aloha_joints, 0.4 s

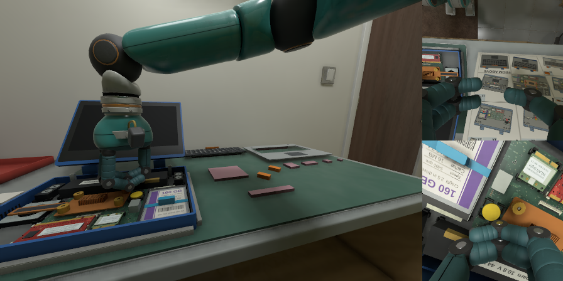R joints 119 29 -90 88 98 -76 -37, 470 61 16, 0 0 -100, -49 87 0, 0, tips 0 25 98, 12 -13 112, -12 -11 112. L joints 109 104 -52 119 119 -108 -42, 371 342 249, 0 1 -100, 1 100 1, 24, tips 0 22 129, 12 -20 131, -12 -20 130. Torso joints 400. Base. Camera 188 -24 163, 95 -25 -18, -25 -97 0
[1.895, 1.806, -0.909, 2.073, 2.069, -1.881, -0.733, 0.19, 0.000, 0.022, 0.129, 0.012, -0.020, 0.131, -0.012, -0.020, 0.130, 2.084, 0.507, -1.567, 1.531, 1.704, -1.328, -0.643, 0.00, 0.000, 0.025, 0.098, 0.012, -0.013, 0.112, -0.012, -0.011, 0.112, 0.400, 0.000, 0.000, 0.000]

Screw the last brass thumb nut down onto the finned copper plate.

[1.893, 1.803, -0.910, 2.067, 2.066, -1.881, -0.736, 0.19, 0.000, 0.022, 0.129, 0.012, -0.020, 0.131, -0.012, -0.020, 0.131, 2.059, 0.494, -1.578, 1.517, 1.682, -1.311, -0.646, 0.00, 0.000, 0.027, 0.102, 0.012, -0.021, 0.097, -0.012, -0.020, 0.097, 0.400, 0.000, 0.000, 0.000]
